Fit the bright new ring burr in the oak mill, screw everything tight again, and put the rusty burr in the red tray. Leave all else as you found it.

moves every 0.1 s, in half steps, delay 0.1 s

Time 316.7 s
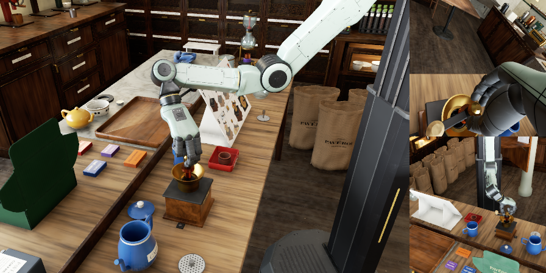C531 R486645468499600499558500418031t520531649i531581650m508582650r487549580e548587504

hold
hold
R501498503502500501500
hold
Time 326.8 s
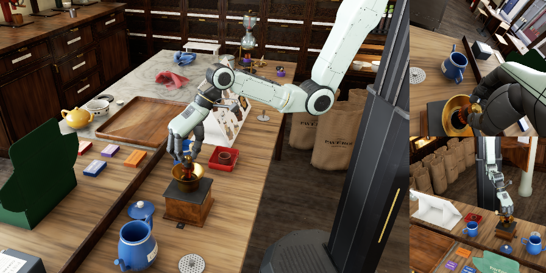C531 R486645468500600499408500461017t519537648i531573650m508573649r487552567e591614507

R498500499502566501500
R498500499500566500500
R498500499500566500500
R498500499500566500500
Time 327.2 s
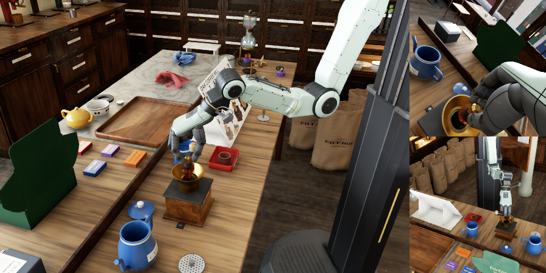C531 R486645468499600499401499517017t519537649i531573650m508572649r487552567e592614503

R498500499500570500500
R497500501501576498500
R497500501501580498500
R498500499501582498500
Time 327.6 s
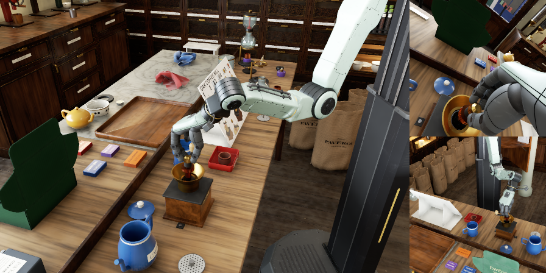C531 R486645468499600499422500562017t519537649i531572650m508572649r487552567e585610495

R499500502501584498500
R499500502499586497500
R499500502499570497500
R499500502502536497500
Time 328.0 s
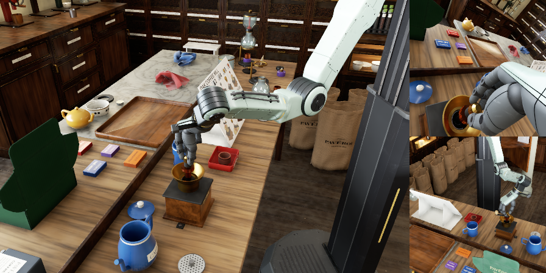C531 R486645468498600499470500595017t518537648i531572650m507573649r487552567e573601486

Rt504516496m500495498
hold
hold
Rt502509498i499496499m500497499
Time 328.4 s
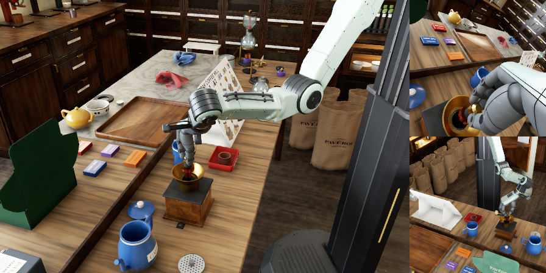C531 R486645468499600500474499597017t518536649i531572650m507573650r487552567e571600485

Rt500501500i500499500m500499500
Rt500499500i500501500m500501500
R500500500499492497500
R500500500499464497500t500500499i500501500m500501500
R500502500500434500500t500500499i500501500m500502500
R502502501500420500500t500496500i500505500m500505500
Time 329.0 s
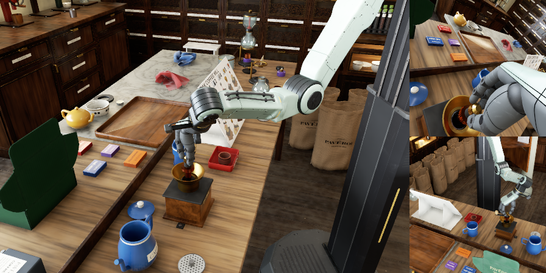C531 R486645468500600500457500590021t518534649i531573650m507575650r487552567e577604488

R503500502500416500500t501495500i500507500m500507500r500498505
R502500501499416502500r500497508
R500502500499420502500t501499500r500497509
R500502500500424500500t501501500m501500500r500499506
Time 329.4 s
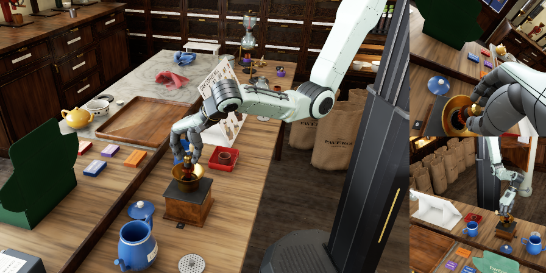C531 R486645468500600500412500548032t519530648i531580650m507581650r487549573e589612498

R502502501500428500500i499501500r500499505
R502500501499432502500r500500503
R500500500499434502500
R500502500498434499500
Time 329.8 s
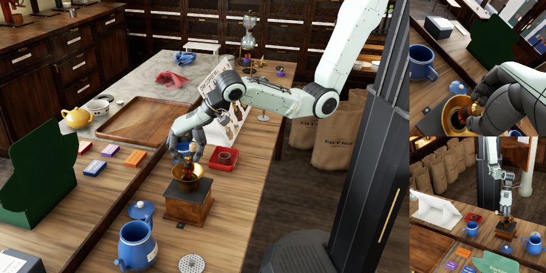C531 R486645468499600501400499496031t519531648i531581650m508581650r487548579e593614505

R500502500498434499500
R499500502498434499500
R500500500500434500500
R500500500500432500500
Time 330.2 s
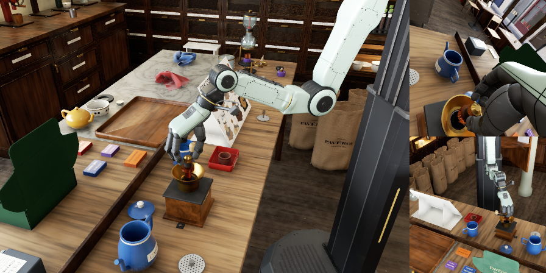C531 R486645468499600500415499448031t519531649i530581650m508581650r487549579e589613508

R500500500498430499500
R500500500499428497500
R500500500501424498500
R499500502501420498500
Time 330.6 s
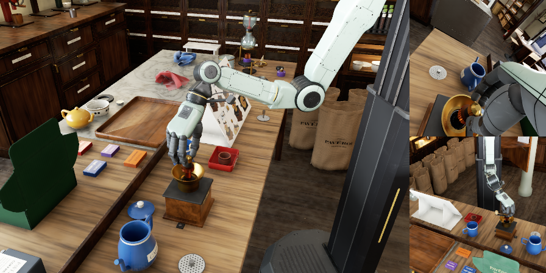C531 R486645468499600500454500411031t519531649i530581650m508581650r487549579e577608510

R499500502499418497500
R500500500499416497500
R500500500501414498500
R500498500501414498500
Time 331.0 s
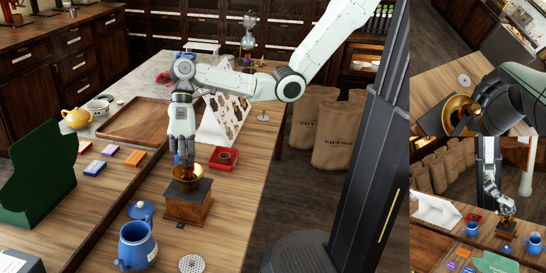C531 R486645468499600500515500401031t519531649i530581650m508581650r487549579e559597508

R501498498501416498500
R501498498501432498500
R501498498501464498500
R502498501
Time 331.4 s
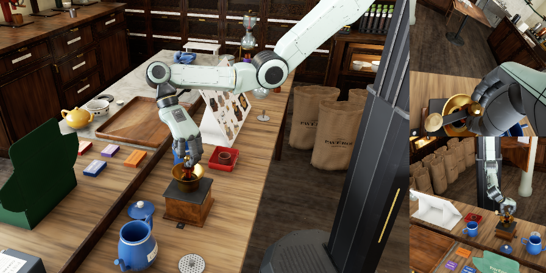C531 R486645468499600499564500423031t519531649i530581650m508581650r487549579e547586503

hold
hold
Rt500502500i500497500m500497500
Rt500505500i500495500m500495500
